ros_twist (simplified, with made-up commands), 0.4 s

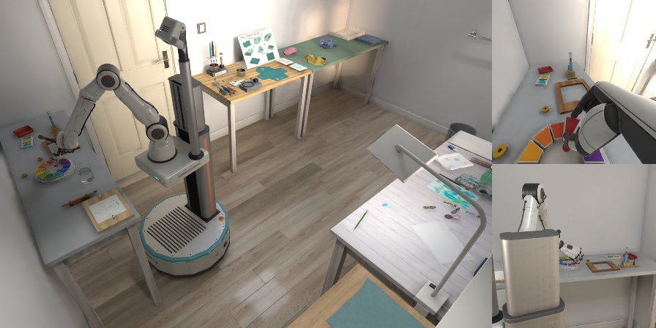R 472 -451 62, 41 -40 -82, -65 -76 4, 22, tips 21 35 176, 22 94 178, 10 64 89, -14 60 80, -31 60 72. Base. Camera 835 1329 1196, -58 -51 -64, -66 75 0

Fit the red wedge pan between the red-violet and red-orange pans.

twist: {linear: {x: -0.001, y: -0.003, z: -0.037}, angular: {x: -0.11, y: 0.10, z: -0.02}}
gripper: {position: 0.007}
thumb: {thumb_x: 0.004, thumb_y: 0.001, thumb_z: -0.001}
index: {index_x: 0.000, index_y: 0.000, index_z: 0.000}
middle: {middle_x: 0.000, middle_y: 0.000, middle_z: 0.000}
ring: {ring_x: 0.000, ring_y: 0.000, ring_z: 0.000}
little: {little_x: 0.000, little_y: 0.000, little_z: 0.000}
cmd_vel: {linear: {x: 0.000, y: 0.000}, angular: {z: 0.000}}
